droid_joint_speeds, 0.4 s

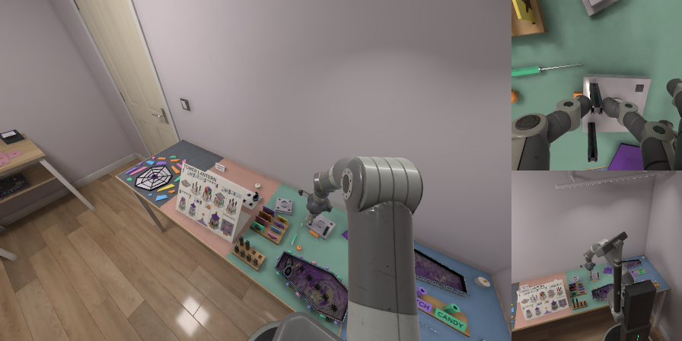R joints -30 42 -7 98 -8 43 21, 599 232 90, 7 -2 -100, 98 -17 7, 12, tips 0 -19 176, 30 94 176, 0 16 178, -30 95 176. Torso joints 813. Base. Head 33 42. Camera 10 203 868, 62 41 -66, 55 -83 0

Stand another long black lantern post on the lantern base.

[0.00, -0.04, 0.00, 0.00, -0.02, 0.05, -0.01, 0.84, 0.000, -0.008, 0.000, 0.000, 0.047, -0.027, 0.000, 0.013, 0.000, 0.000, 0.055, -0.033, 0.000, 0.000, 0.000, 0.000, 0.00, 0.00]
